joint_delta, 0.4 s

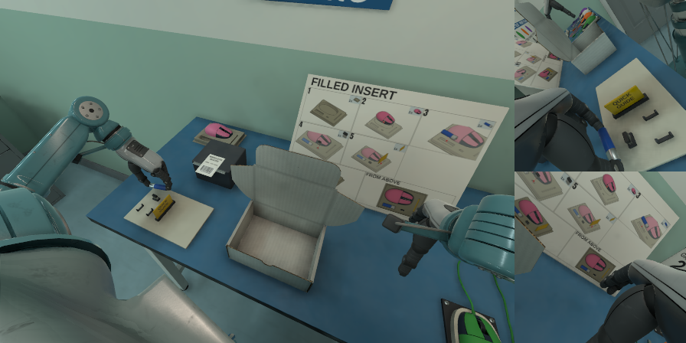R joints 95 30 -90 125 -132 93 -87, 470 -73 122, 0 0 -100, 100 0 0, 96, tips 15 -12 123, 21 106 124, 4 106 125. L joints -16 51 44 100 94 -98 -76, 307 495 41, 0 0 -100, -41 91 0, 29, tips 15 -16 124, 15 -77 125, 6 -44 66. Torso joints 247. Base. Head 36 47. Camera 157 47 501, 55 41 -73, 59 -81 0

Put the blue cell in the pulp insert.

L505499579575462542754485t501492499i501508499m500500498 B500500500
